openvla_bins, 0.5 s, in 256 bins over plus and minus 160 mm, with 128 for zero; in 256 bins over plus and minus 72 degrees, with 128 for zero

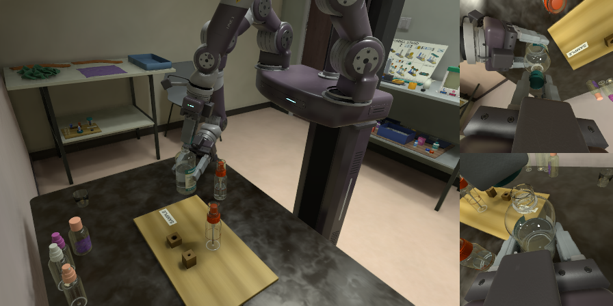R -134 60 860, -39 75 -53, -91 -24 33, 61. L -119 -48 805, -28 85 45, -21 40 -89, 25. Base. Camera 537, 4 -88 -48

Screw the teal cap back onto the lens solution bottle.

128 128 128 128 128 128 145 125 138 131 128 128 128 48 128 128 128
